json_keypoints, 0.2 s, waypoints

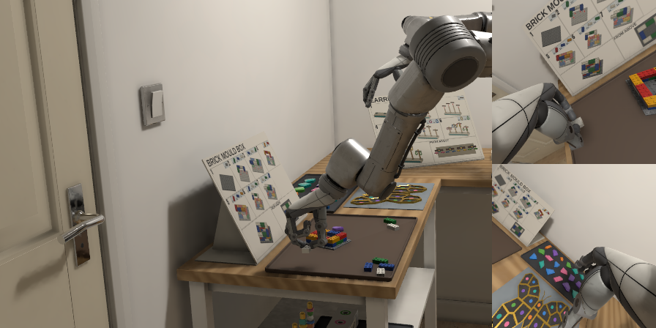R 526 -421 297, 0 0 -100, 100 0 0, 104, tips 9 -10 133, 25 112 135, 7 113 135, -11 113 131. L 692 250 52, 1 -1 -100, -100 7 -1, 1, tips 18 -38 122, 19 -64 124, 7 -47 72, -11 -45 64. Camera 469 1637 528, 24 -95 -19, -97 -23 -6
{"right": {"points": [525.9, -420.8, 416.8, 463.8, -420.9, 297.0, 587.5, -420.8, 296.7], "thumb": [8.8, -10.0, 133.1], "index": [24.9, 112.3, 134.9], "middle": [6.5, 112.7, 135.3], "ring": [-11.4, 113.1, 131.3]}, "left": {"points": [691.2, 250.5, 172.0, 681.7, 250.2, 51.9, 702.8, 248.8, 52.1], "thumb": [17.6, -38.1, 122.4], "index": [18.6, -63.8, 123.8], "middle": [6.9, -47.1, 72.0], "ring": [-10.7, -44.7, 64.5]}}

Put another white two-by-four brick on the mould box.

{"right": {"points": [526.1, -421.4, 416.5, 464.1, -421.5, 296.6, 587.8, -421.4, 296.4]}, "left": {"points": [697.7, 164.5, 187.5, 690.2, 161.8, 67.4, 709.6, 156.8, 68.0], "thumb": [17.4, -40.8, 121.4], "index": [18.8, -60.3, 122.4], "middle": [6.8, -47.0, 72.3], "ring": [-10.7, -44.3, 64.5]}}
